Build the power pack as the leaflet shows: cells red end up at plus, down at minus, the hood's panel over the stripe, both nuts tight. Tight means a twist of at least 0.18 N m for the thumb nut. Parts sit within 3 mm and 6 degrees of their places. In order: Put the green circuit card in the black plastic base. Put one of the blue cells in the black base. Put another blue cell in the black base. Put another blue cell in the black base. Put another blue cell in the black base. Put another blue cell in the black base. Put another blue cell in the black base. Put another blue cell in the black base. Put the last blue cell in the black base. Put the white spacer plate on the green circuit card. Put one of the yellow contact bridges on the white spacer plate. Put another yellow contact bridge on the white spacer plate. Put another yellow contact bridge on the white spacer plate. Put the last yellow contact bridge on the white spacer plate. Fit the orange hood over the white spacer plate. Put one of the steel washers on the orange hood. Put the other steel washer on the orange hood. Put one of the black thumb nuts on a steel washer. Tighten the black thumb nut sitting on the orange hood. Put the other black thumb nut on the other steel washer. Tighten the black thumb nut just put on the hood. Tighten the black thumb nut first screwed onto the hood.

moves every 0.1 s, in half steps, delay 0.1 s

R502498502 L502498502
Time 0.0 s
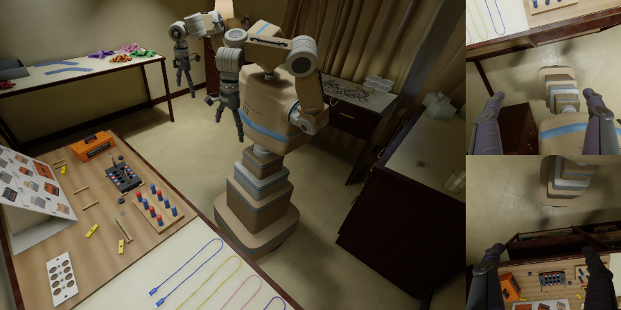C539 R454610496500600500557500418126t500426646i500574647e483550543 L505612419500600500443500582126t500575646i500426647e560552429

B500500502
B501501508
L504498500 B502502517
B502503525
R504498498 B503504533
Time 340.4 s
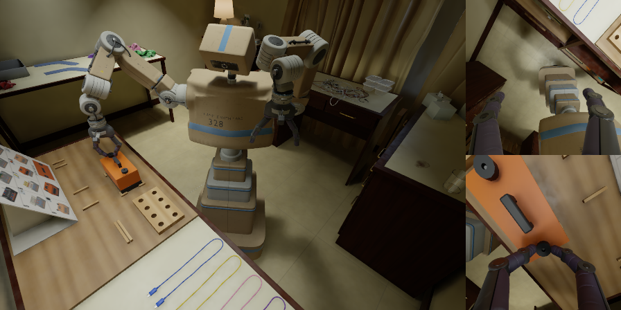C539 R376660439499600501401499483021t500481647i500519647e386565489 L543612401500600500400500509126t500575646i500426647e571552449

R502498502500574500500t500511495i500484493
R504498502498608500500t500516494i500478490
R504496502498622500500
R504496502500620500500
R504496502500620502500
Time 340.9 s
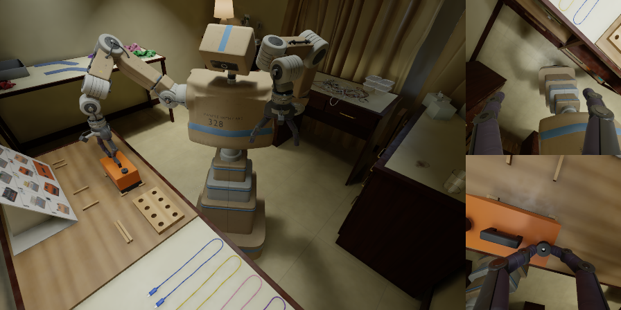C539 R376660439500600500425500567019t500482646i500518646e382568491 L543612401500600500400500509126t500575646i500426647e571552449

R504496502500622502500
R504496502500620500500
R504496500500624500500
R504496500500624500500
R504496502500620500500
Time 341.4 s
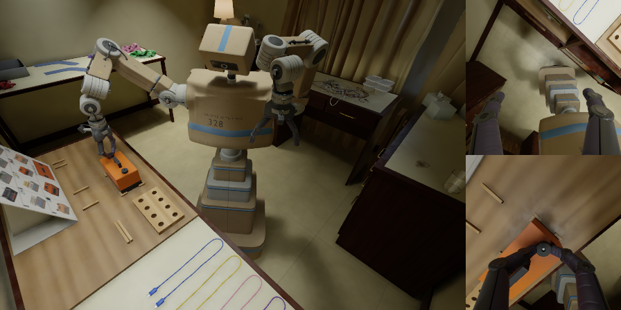C539 R376660439500600500528500596018t500482646i500518646e379572491 L543612401500600500400500509126t500575646i500426647e571552449

R502496502500620500500
R502496500500620502500
R502496500500622502500e500500494
R502496502500622500500
R502496502500620500500e500500496
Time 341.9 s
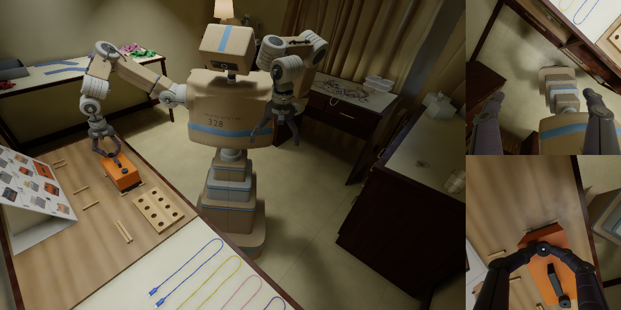C539 R376660439500600501599500517018t500482646i500517646e378574491 L543612401500600500400500509126t500575646i500426647e571552449

R502496502500594500500e506492494
R504496502500548500500
hold
hold
Rt500511496i500484494
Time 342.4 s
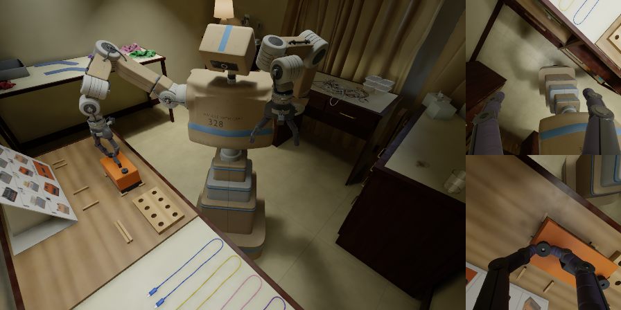C539 R376660439500600501597500475020t500481646i500518646e378573491 L543612401500600500400500509126t500575646i500426647e571552449

Rt500504499i500494499
Rt500499500i500501500
Rt500497500i500503500
Rt500495500i500505500
hold
Ri500503500
Ri500502500
R500496502500494500500t500499500i500502500
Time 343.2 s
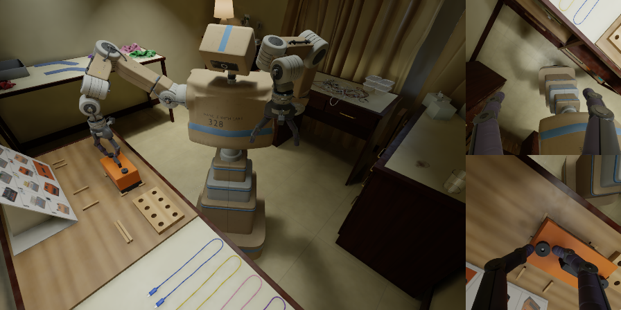C539 R376660439500600501597500475030t500476646i500523646e378573491 L543612401500600500400500509126t500575646i500426647e571552449

R502492502500452500500
R502488502500406500500
R502488502498382500500
R502490502498378500500
R504494504500380500500
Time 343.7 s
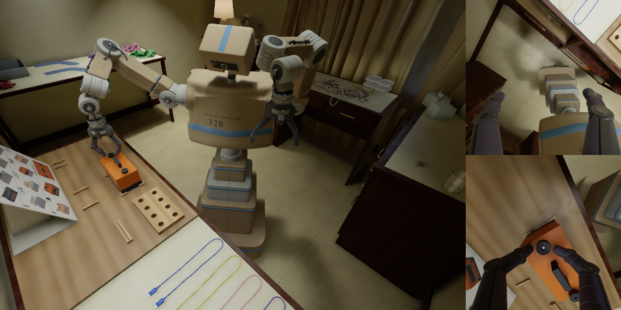C539 R376659439500600500591500541032t500475646i500524646e381570491 L543612401500600500400500509126t500575646i500426647e571552449

R504496504500378500500
R502496502500378500500
R502496502500378500500e504494494
R502496502500380500500
R502498502500380500500e502498496
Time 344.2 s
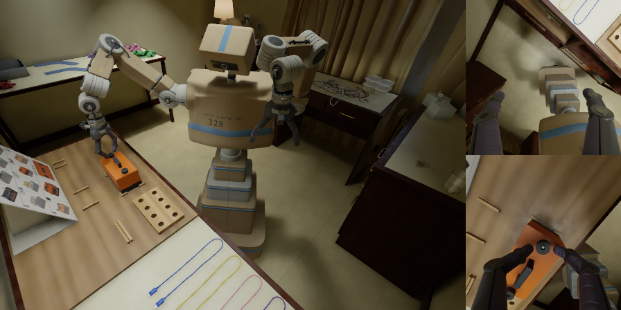C539 R376659439500600501503499600032t500475646i500524646e383567491 L543612401500600500400500509126t500575646i500426647e571552449

R502500502500378500500e496506498
R502500502500378500500
R502502502500380500500
R504504502500386500500e494504496
R502502502500428500500
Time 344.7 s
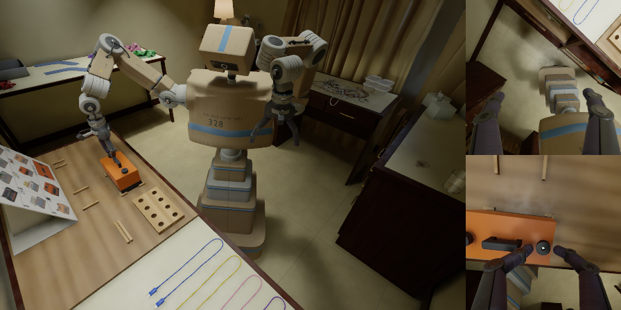C539 R376660439500600501408499539032t500475646i500524646e383567490 L543612401500600500400500509126t500575646i500426647e571552449

R502500502500474500500
R502498502500496500500
hold
hold
R502496500
R500496498
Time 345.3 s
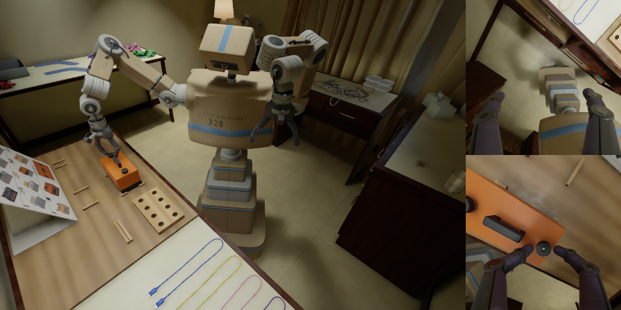C539 R376660439500600501404499528032t500475646i500524646e383568490 L543612401500600500400500509126t500575646i500426647e571552449

hold
hold
hold
Rt500505500i500495500
hold
Rt500505500
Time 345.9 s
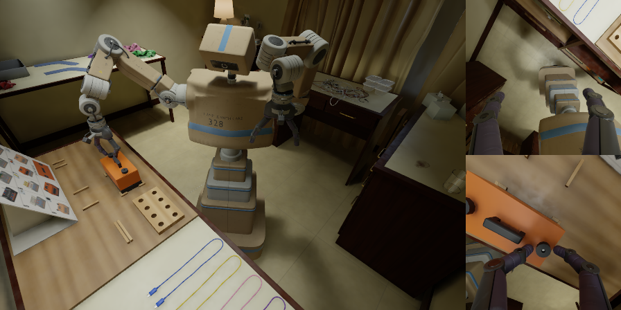C539 R376660438500600501404499528029t500477646i500523646e383568490 L543612401500600500400500509126t500575646i500426647e571552449

Rt500505500i500495500
Rt500505500i500495500
Rt500500499i500499500
Rt500510496i500486495
Rt500520491i500472487
R502498502500522500500t500527487i500463479
R502496502500564500500
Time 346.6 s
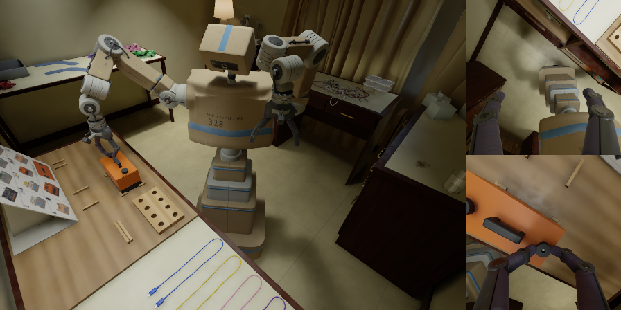C539 R376660438500600501404499529018t500482646i500517646e382568490 L543612401500600500400500509126t500575646i500426647e571552449

R502496502498594500500t500527486i500464479
R502496504498606502500t500526487
R502496504500606502500
R502496504500604500500
R502496504500604500500
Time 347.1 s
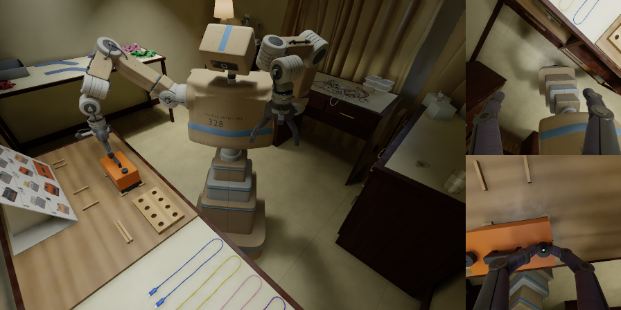C539 R375660439500600500460499592017t500483645i500517646e380571491 L543612401500600500400500509126t500575646i500426647e571552449

R502496504500606500500
R502496504500606500500
R502496504500606500500
R504496504500606502500e502498494
R504496504500604502500
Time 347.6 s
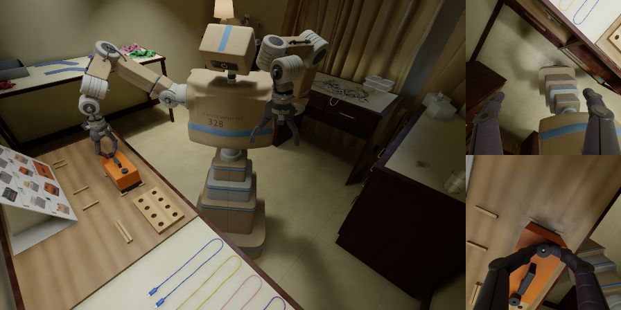C539 R375660439500600500553500585018t500483645i500517646e378574492 L543612401500600500400500509126t500575646i500426647e571552449

R504496502500598500500
R504496502500588500500
R504496500498570500500e504494494
R506494498498550500500
R506494496498534500500
